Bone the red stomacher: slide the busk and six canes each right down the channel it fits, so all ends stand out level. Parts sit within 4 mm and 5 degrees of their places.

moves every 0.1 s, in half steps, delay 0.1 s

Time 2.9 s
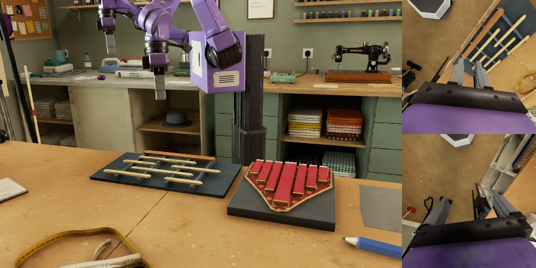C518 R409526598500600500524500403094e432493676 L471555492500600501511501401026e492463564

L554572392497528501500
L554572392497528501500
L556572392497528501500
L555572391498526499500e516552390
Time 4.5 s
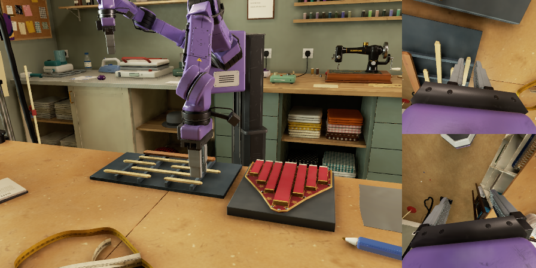C518 R409526598500600500524500403094e432493676 L497589442500600500467500406026e504491513

hold
hold
L497498501
hold
hold
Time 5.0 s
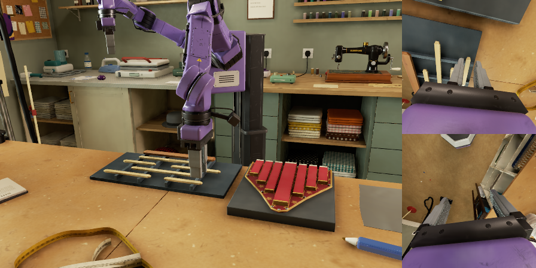C518 R409526598500600500524500403094e432493676 L497589442500600500467500406026e504491513

hold
L504514500
L508528502
L508536502
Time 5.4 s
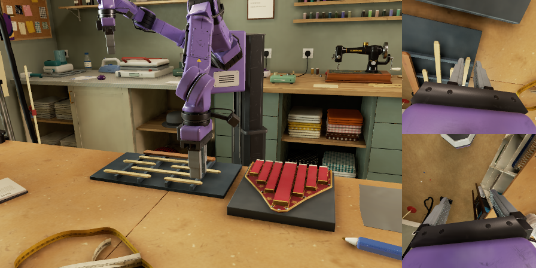C518 R409526598500600500524500403094e432493676 L497591442500600500467500406026e504492513

L504534500
L503524499
hold
L499502502
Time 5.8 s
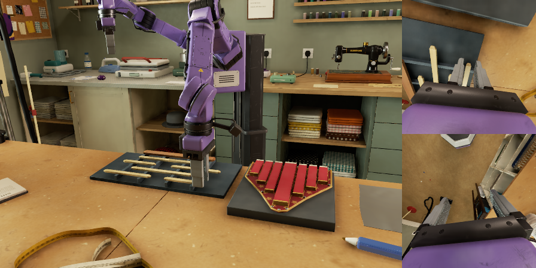C518 R409526598500600500524500403094e432493676 L498596442500600500467500406026e504494511

L499498502500500500474
hold
hold
hold
